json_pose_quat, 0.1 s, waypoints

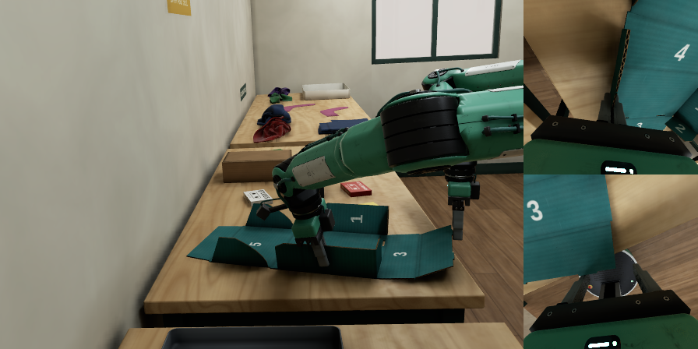R 363 -94 840, -1 2 -100, 0 -100 -2, 82. L 635 144 840, -21 -22 -95, 0 -97 22, 2. Base. Camera 403 1151 1316, 33 -91 -26, -94 -32 -5
{"right": {"position": [0.363, -0.094, 0.840], "rotation": [0.012, -1.000, -0.002, 0.005], "gripper": 0.082}, "left": {"position": [0.635, 0.144, 0.840], "rotation": [0.112, 0.988, -0.011, -0.103], "gripper": 0.002}, "base": [0.000, 0.000, 0.000]}

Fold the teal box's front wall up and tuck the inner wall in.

{"right": {"position": [0.391, -0.101, 0.878], "rotation": [0.055, -0.998, 0.005, 0.003], "gripper": 0.098}, "left": {"position": [0.632, 0.144, 0.830], "rotation": [0.107, 0.988, -0.014, -0.107], "gripper": 0.000}, "base": [0.000, 0.000, 0.001]}
